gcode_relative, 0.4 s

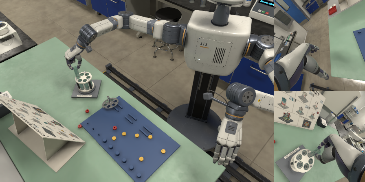R 346 -702 185, 3 -8 -100, 64 -77 8, 10, tips 14 29 124, 15 63 126, 7 45 63, -10 43 56, -22 42 51. L 608 112 230, 0 0 -100, -100 0 0, 96, tips 15 12 123, 21 -106 124, 4 -106 125, -13 -107 122, -28 -104 102. Base. Camera 1084 14 1008, -61 -28 -74, -37 93 -6

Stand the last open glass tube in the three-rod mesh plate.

T1 G91 G1 X-0.1 Y0.1 Z7.4 A0.0 B0.0 C0.0 S0.0
